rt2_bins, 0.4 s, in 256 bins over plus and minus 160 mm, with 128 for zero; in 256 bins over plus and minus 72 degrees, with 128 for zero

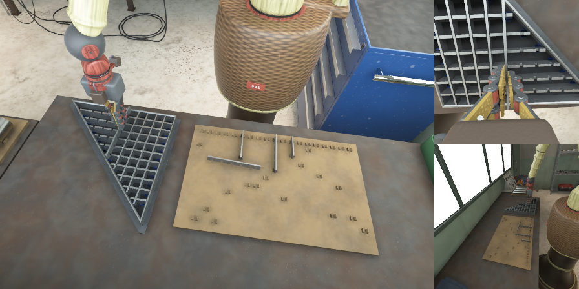R 430 -382 72, 0 0 -100, 10 -100 -1, 3. Camera 856 15 714, -55 -11 -83, -26 97 4

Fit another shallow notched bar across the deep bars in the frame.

0 127 128 119 128 128 128 255
